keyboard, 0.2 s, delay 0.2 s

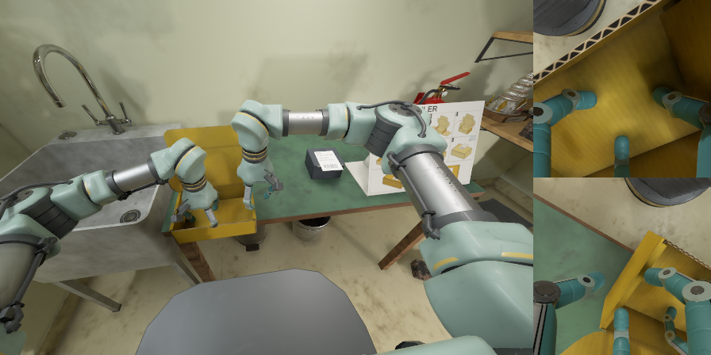R -30 429 369, -1 100 0, -99 -1 -15, 51, tips 0 -30 146, 31 18 149, -31 17 149. L -188 505 348, -1 100 1, -99 -1 -15, 66, tips 0 45 146, 33 -19 144, -34 -20 145. Base. Head -9 43. Camera 521, 0 69 72, 100 0 0

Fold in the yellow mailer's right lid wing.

R> d16 r9 w9 i2 q10 j10 z2 thumb 0 -2 -1 index -3 -2 -1 middle 3 -1 -1 L> z10
